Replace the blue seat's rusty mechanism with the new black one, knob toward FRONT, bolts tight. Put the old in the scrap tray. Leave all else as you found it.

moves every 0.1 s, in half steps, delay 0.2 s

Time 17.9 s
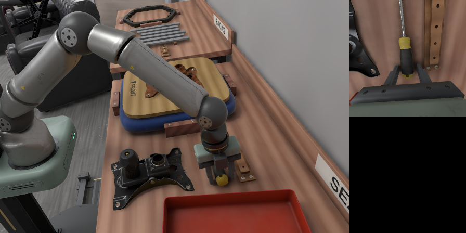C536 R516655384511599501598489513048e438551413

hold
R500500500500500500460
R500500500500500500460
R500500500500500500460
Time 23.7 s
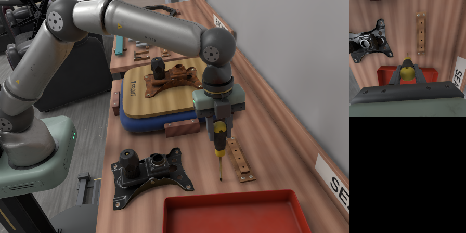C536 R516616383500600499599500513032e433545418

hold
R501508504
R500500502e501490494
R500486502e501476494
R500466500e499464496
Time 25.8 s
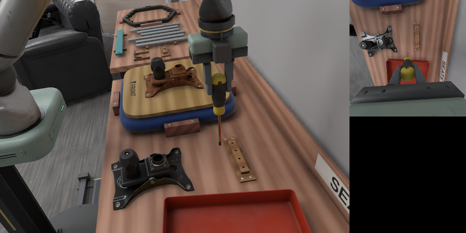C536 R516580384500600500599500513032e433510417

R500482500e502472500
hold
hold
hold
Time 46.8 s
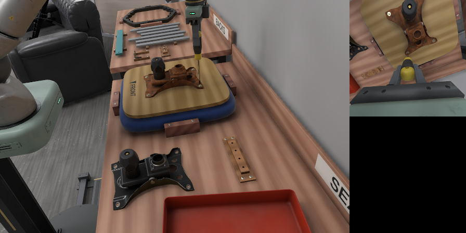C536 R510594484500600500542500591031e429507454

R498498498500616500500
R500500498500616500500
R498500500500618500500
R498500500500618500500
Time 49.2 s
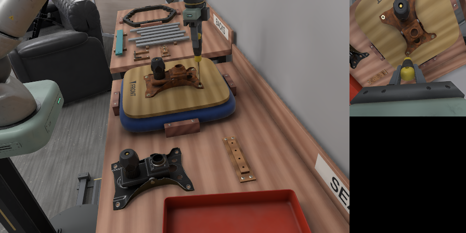C536 R510595484500600500503500600031e430508452

R500502502500382500500
R500502502500382500500
R500502500500382500500
R500502500500382500500
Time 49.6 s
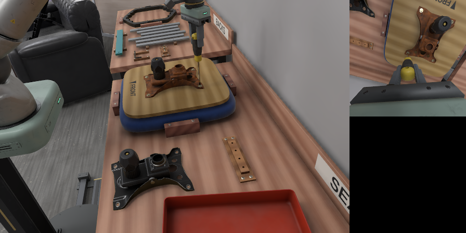C536 R509595484500600499432501573031e433508447

R500502500500382502500e517508465
R498502500500382500500
R498502498500384500500
R498502500500384500500
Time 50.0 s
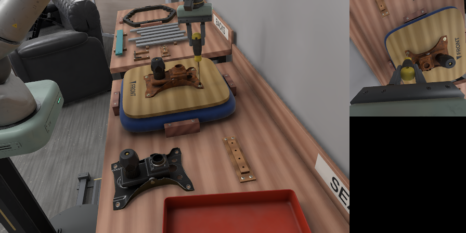C536 R509595484501600500402500481031e435509440

R500502500500382502500
R500502498500382502500
R500502498500382500500
R498502498500382500500
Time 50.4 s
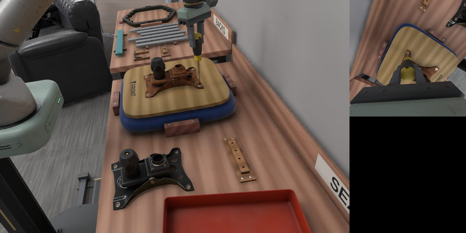C536 R509595484500600500453500412031e438511434

R500502498500382500500
R500502498500392500500
R500502498500432500500
R500502500500476500500
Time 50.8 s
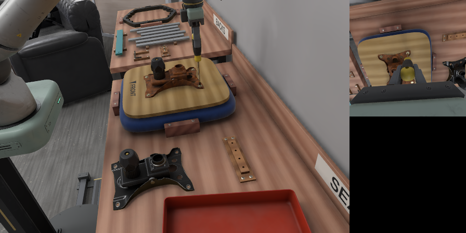C536 R509595484500600500527500404031e441514429

hold
hold
R500494500
R502488500500510500500
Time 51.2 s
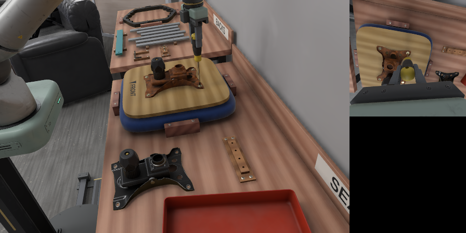C536 R509595484500600500537500407031e441514428

R500488500500550500500
R500496502500594500500
R501498504500614500500
R500498502500616500500
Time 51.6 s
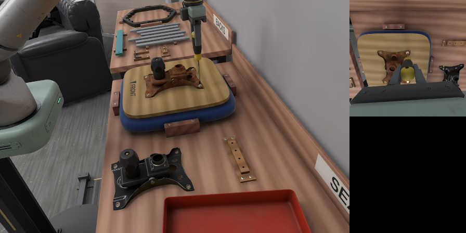C536 R509594484500600500501500400031e440512431

R500498500500616500500
R500500500500618500500
R502500502500618500500
R500500500500618500500
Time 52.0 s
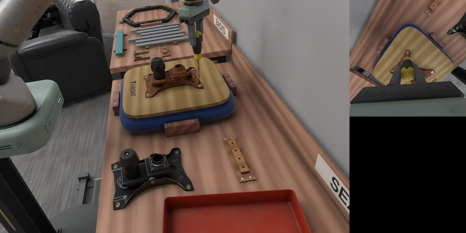C536 R509593484500600500422500437031e437509436

R502498500500616500500
R502498500500616500500
R502500502500618500500
R500500500500618500500
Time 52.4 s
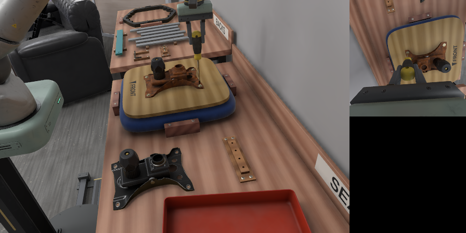C536 R509593484500600500405500532031e434508442

R500500498498616500500
R500500498498618500500
R502500500500618500500
R500498498500616500500
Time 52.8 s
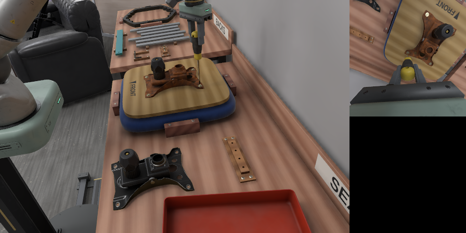C536 R510594484500600499456500590031e432507448

R500498498500618500500
R500500500500618498500
R500500498500616498500
R498500498500616500500
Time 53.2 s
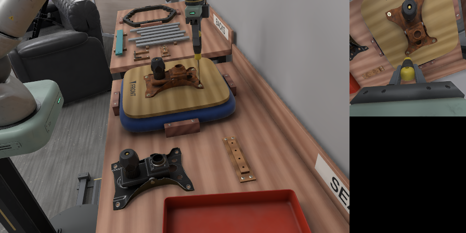C536 R510593484500600500543500590031e429507454

R498500498500618500500
R500500500500618500500
R500500500500618500500
R498500500500618498500
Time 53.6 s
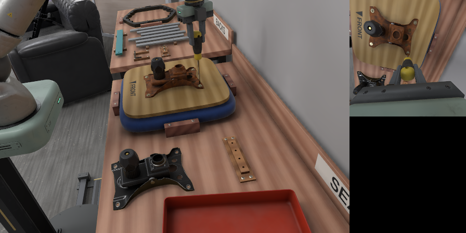C536 R509593484500600500599500512031e427507459

R498500500500616498500
R498498500500616500500
R500500500500618500500
R500500500500610500500
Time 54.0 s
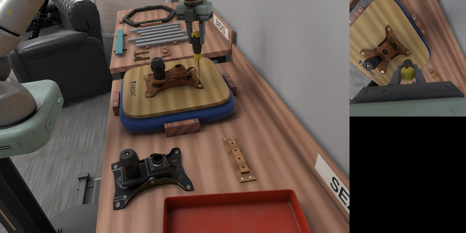C536 R509593484500600500571500430031e424509465

R498508500500568500500
R500514500500514500500
R500510500500454500500
R500504498500406500500
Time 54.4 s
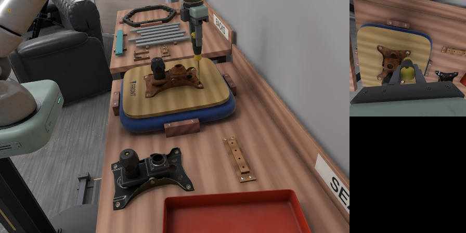C536 R509595484500600500539500408031e424510469

R502502498500386500500
R502502498500382500500
R502502500500382500500
R502502500500382500500
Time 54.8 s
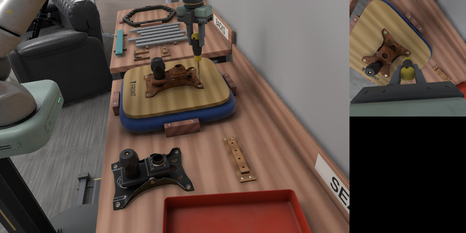C536 R509595484500600500593500464031e425508463

R502502500500384500500
R502502500500384500500
R502502502500382500500
R502502502500382500500
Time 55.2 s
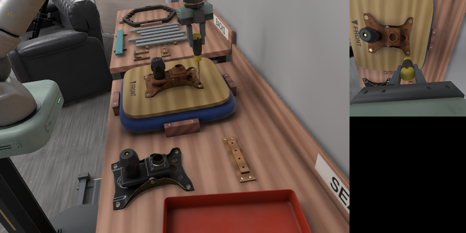C536 R509595484500600500581500559031e428507457

R502502502500382500500
R502502502500382500500
R500502502500382500500
R500502502500384500500
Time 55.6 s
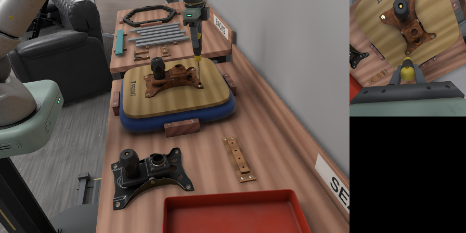C536 R510595484500600500514500599031e430507452

R500502502500382502500
R500502502500382502500e517506465
R498502500500382500500
R498502500500384500500
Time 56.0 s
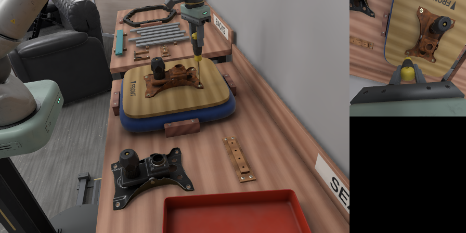C536 R510595484500600499424500565031e433508446

R498502500500384502500
R500502500500382502500
R498502500500382500500
R498502500500384500500
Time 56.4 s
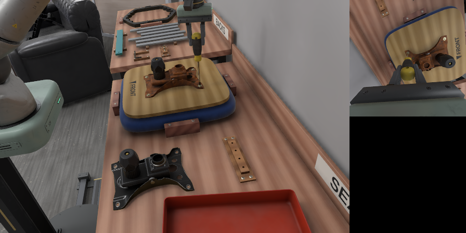C536 R509595484500600500400500492031e436509439

R498502500500382500500
R500502498500382502500
R500502498500382502500
R500502498500382500500
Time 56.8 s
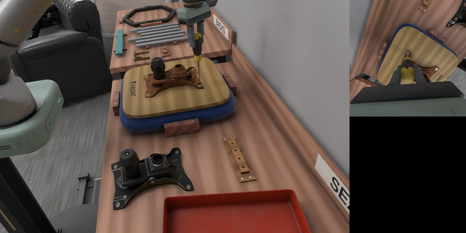C536 R509595484500600500454500411031e438511434

R500502498500382500500
R500502498500392500500
R500502500500432500500
R500502500
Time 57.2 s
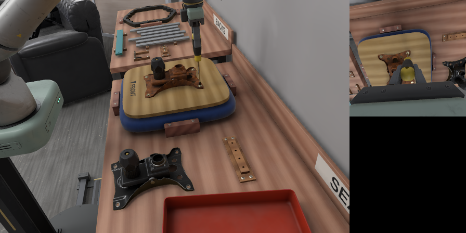C536 R509595484500600500533500406031e441514428

hold
hold
R500498500
R500494500
R500486500
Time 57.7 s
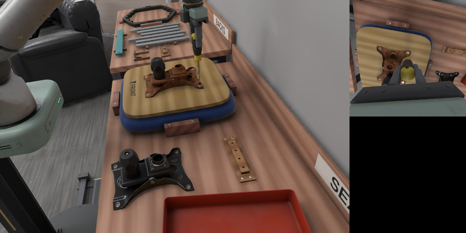C536 R509595484500600500537500407031e441514428

R500480502500508500500
R500478512500544500500
R497478523500582500500
R495486533500604500500
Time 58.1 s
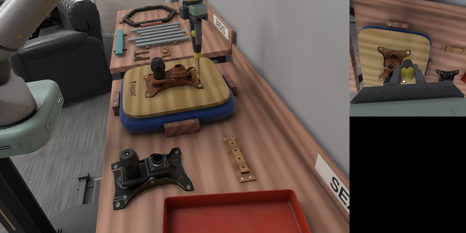C536 R509591485500600500523500403031e440513429

R496494539500610500500
R496500543500612500500
R494500541500612500500
R494500541500614500500
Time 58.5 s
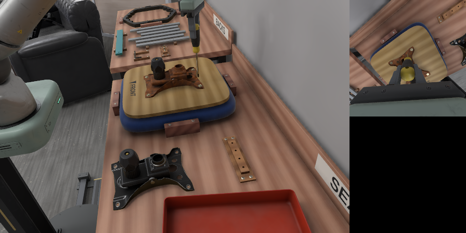C536 R508590493500600500445500416031e438512439

R496500541500614500500
R496502541500612500500
R496502541500612500500
R494502541500614500500
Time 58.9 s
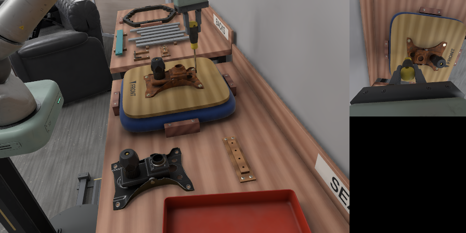C536 R507590503500600500400500498031e436513450

R494500541500612500500
R494500541500612498500
R496502541500612500500
R496502541500614500500
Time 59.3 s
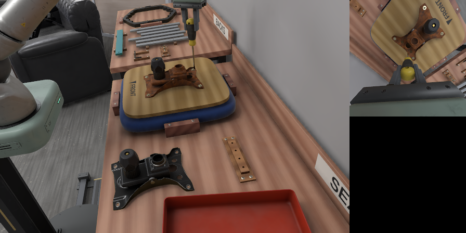C536 R506590511500600500426500567031e433515460

R496504539500608500500
R495514533500576500500
R497522523500542500500
R499516510502518500500
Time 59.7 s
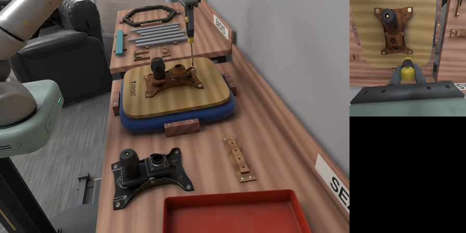C536 R505592520500600500491500600031e432520468

hold
R500498500500500500500
hold
hold
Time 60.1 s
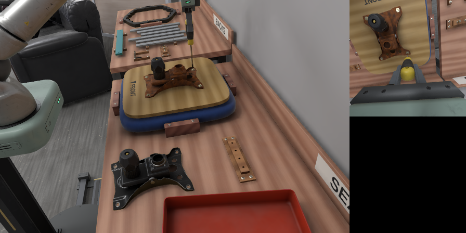C536 R505594521500600500499500600031e432521469

hold
R502506498
R502510498
R502512500e505504495
R500510500500492500500e505502493
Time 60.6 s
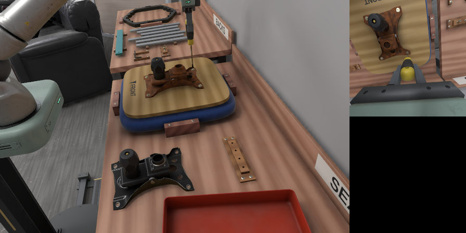C536 R505595521500600500499500600031e432521469

R500506500500454500500e507502491
R500504500500414500500
R500504502500396500500
R500504502500390500500
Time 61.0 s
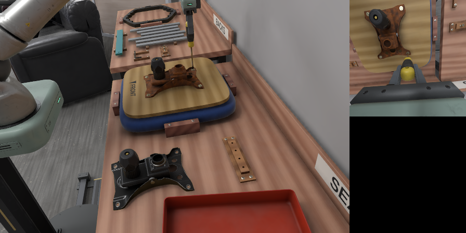C536 R505596521500600500466500594031e434522467

R500504500500390500500
R500504500500390500500
R498504500500390500500
R498504500500390500500
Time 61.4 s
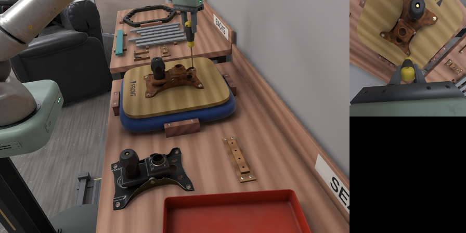C536 R505596522500600500408500538031e436523464

R500504498500390500500
R500504498500390500500
R500504498500390500500
R500504498500390500500
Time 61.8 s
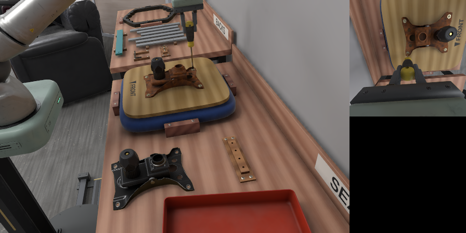C536 R504596522500600500406500467031e438523461

R500504498500390500500
R500504498500390500500
R500504498500390500500
R502504498500390500500
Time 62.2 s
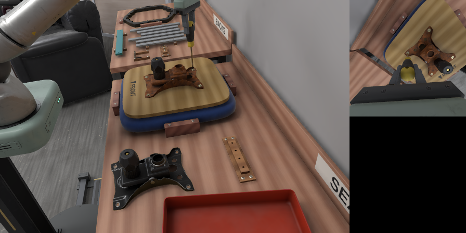C536 R504596521500600500471500404031e441524458

R502504498500390500500
R502504498500398500500
R502504498500438500500
R502504500500478500500
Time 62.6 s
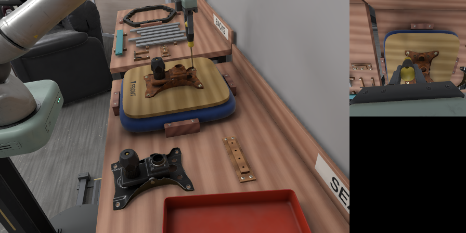C536 R504596521500600500541500409031e443526455

hold
R500504500
R500502500
R500496500
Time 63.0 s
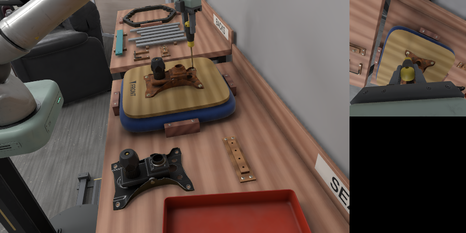C536 R504596521499600500558500418031e443527455

R500488500500508500500
R498488500500550498500
R498494500500594500500e493492505
R500500502500614500500
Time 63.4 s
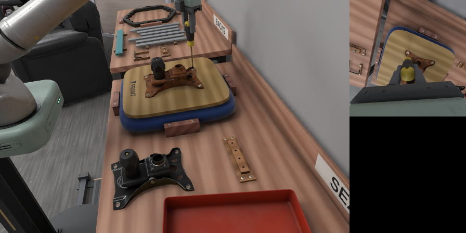C536 R504594521500600500551500414031e442525455

R502500502500618500500
R500498502500618500500
R500498500500616500500
R500500502500616500500
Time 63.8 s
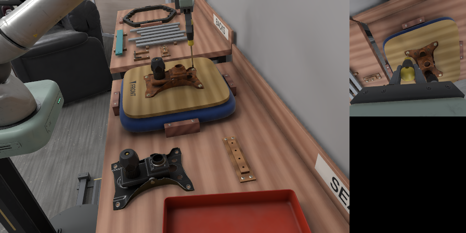C536 R504594521500600500458500409031e440524458

R500500502500618500500
R500500500500618500500
R502500500500616500500
R502500500500616500500
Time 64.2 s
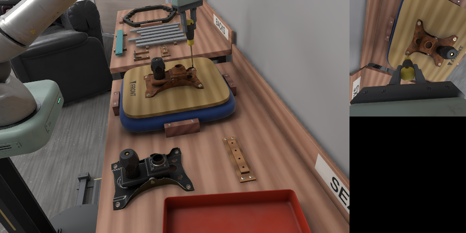C536 R504594522500600500406500465031e437522462

R502500500500618500500
R500498500500618500500
R500498500500618500500
R502500498500618500500
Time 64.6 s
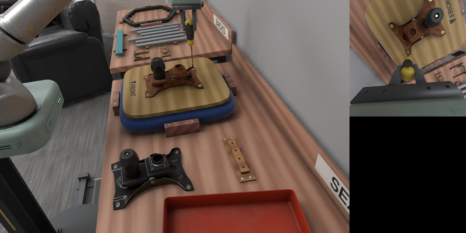C536 R505594521500600500414500552031e435521465

R502500498500616500500
R500498498500618500500
R500498498500618500500
R500500498500616500500
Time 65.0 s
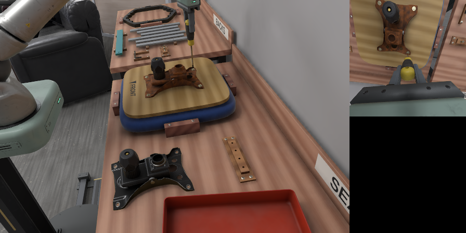C536 R505594521500600500498500600031e432521469

R500500498500616500500
R498500500500618500500
R498500500500618498500
R498500500500618498500
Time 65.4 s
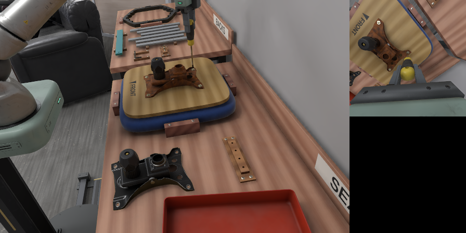C536 R505594521500600500569500572031e430521472

R500498498500618500500
R500500498500618500500e493500509
R498502500500616500500
R498498500500618500500
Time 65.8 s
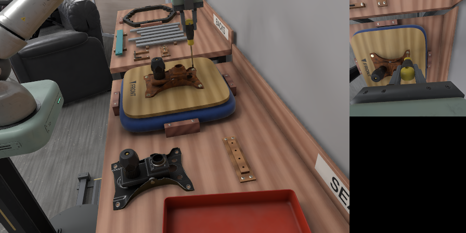C536 R504594521500600500600500491031e428521476

R498500500500610498500
R498508502500566498500
R500514500500514500500
R502512500500454500500
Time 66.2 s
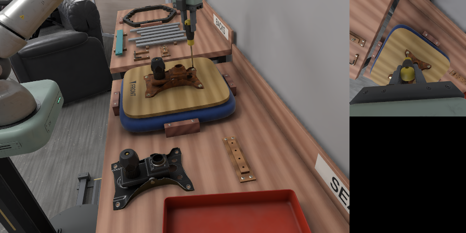C536 R504595521500600500561500421031e425521479

R502504498500406500500
R502502498500386500500
R504504497500382500500
R502504500500382500500
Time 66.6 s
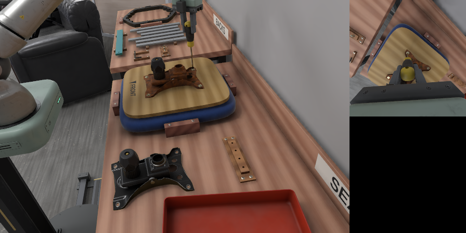C536 R504596521500600500589500454031e427521476

R502504500500382500500
R502504500500380500500
R502504502500380500500
R502504502500382500500
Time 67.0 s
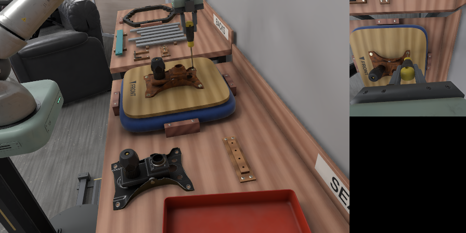C536 R504596521500600500586500551031e430520472

R502504502500382500500
R502504502500382500500
R502504502500382500500
R500504500500382500500
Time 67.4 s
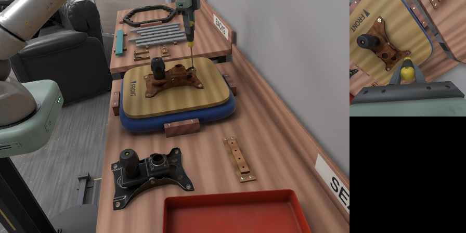C536 R505596521500600500525500597031e433521469

R500504500500380500500
R500504502500380500500
R500504502500382500500
R498504500500382500500
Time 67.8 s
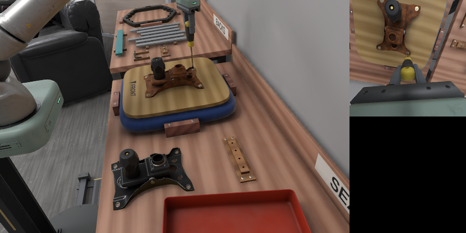C536 R505596521500600500440500580031e435522466

R500504500500382500500
R500504500500380500500
R500504500500380500500
R498504498500382500500
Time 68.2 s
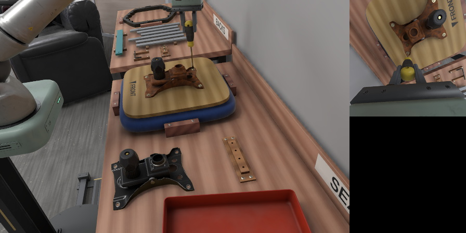C536 R504596522500600500400500503031e438523462

R500504498500382500500
R500504498500382500500
R500504498500380500500
R500504498500380500500
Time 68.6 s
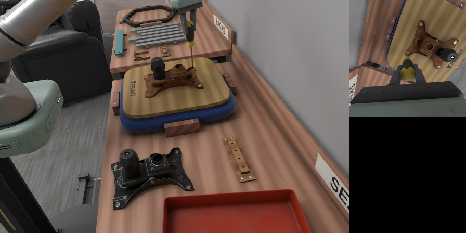C536 R504596521500600500435500424031e440524459

R500504498500382500500e515514482
R502504498500382500500
R502504498500390500500
R502504500500432500500
